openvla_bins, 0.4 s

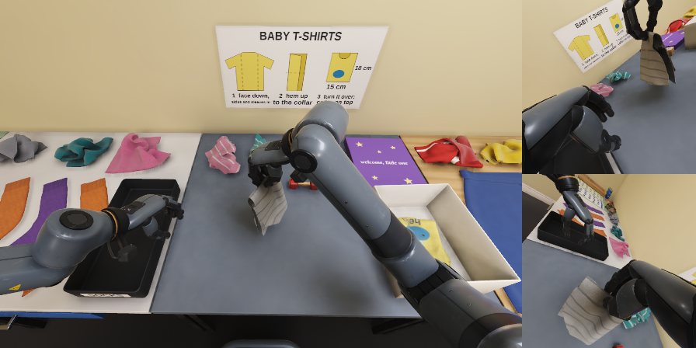R 11 22 555, 1 66 75, -88 -35 33, 0, tips 17 43 121, 25 59 124, 6 59 125, -13 53 121. L -227 127 567, 20 57 80, -30 81 -50, 36, tips 17 -20 123, 26 -73 124, 6 -73 124, -15 -74 121. Base. Head 0 49. Camera 658, 0 -66 -75

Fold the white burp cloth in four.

134 121 123 129 152 156 0 128 128 128 128 128 128 128 128 128 128 128 128 146 123 135 118 150 99 110 128 129 128 128 125 128 128 126 128 128 126 128 128 128 128 128 128
